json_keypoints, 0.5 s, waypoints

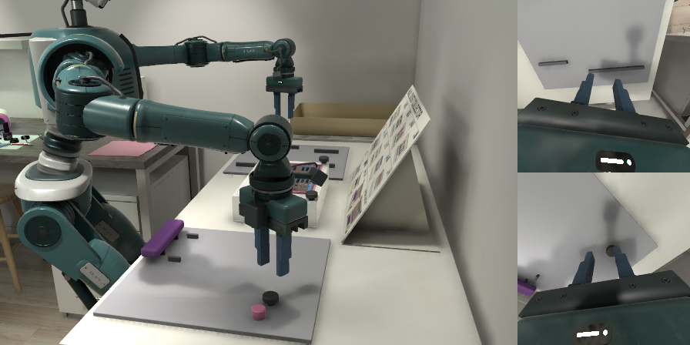R 367 -653 71, 0 1 -100, 49 -87 -1, 36. L 606 188 132, 0 0 -100, -73 68 0, 36. Base. Camera 208 -1338 462, 19 93 -32, 98 -20 -2
{"right": {"points": [366.9, -653.6, 190.6, 353.6, -628.2, 70.8, 381.0, -676.9, 70.4]}, "left": {"points": [606.0, 188.5, 251.8, 585.4, 207.0, 131.7, 626.3, 169.2, 131.8]}, "base": [0.0, 0.0, 0.000]}

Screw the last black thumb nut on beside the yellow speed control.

{"right": {"points": [356.2, -673.4, 167.5, 343.4, -649.0, 47.4, 371.2, -697.5, 47.6]}, "left": {"points": [606.1, 188.4, 251.7, 585.5, 207.0, 131.7, 626.4, 169.2, 131.7]}, "base": [-0.1, -0.2, 0.000]}
